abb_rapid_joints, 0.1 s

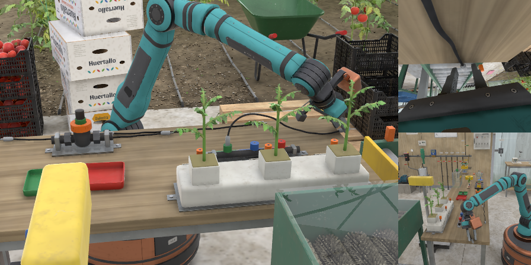R joints -54 23 83 38 65 -84, 465 775 20, -34 50 -80, -83 -56 0, 32. Camera 1975 479 705, -90 -8 -43, -9 100 -1
MoveAbsJ [-54.2,23.0,82.7,38.3,65.2,-83.9], vmax, fine, tool0;
g_MoveTo 31.9;

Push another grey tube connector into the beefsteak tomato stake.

MoveAbsJ [-54.2,23.1,82.9,38.3,64.9,-84.1], vmax, fine, tool0;
